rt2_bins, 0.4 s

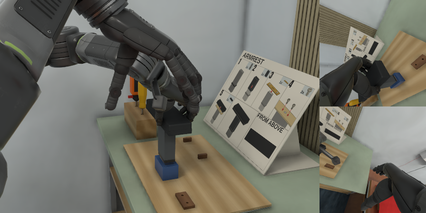R 556 -63 1060, 0 0 -100, 100 0 0, 96, tips 15 -12 123, 21 106 124, 4 106 125, -13 107 122, -28 104 102. L 629 254 899, -11 47 -88, -97 -23 0, 52, tips 14 -14 124, 21 -80 125, 4 -81 125, -13 -81 122, -28 -77 109. Camera 527 -570 1236, 8 94 -34, 100 -8 0

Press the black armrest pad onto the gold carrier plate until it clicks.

0 128 128 128 128 128 128 0 128 128 128 128 128 128 128 128 128 128 128 128 128 128 128 128 128 130 128 128 128 157 127 135 131 128 123 129 128 126 128 127 127 129 128 128 128
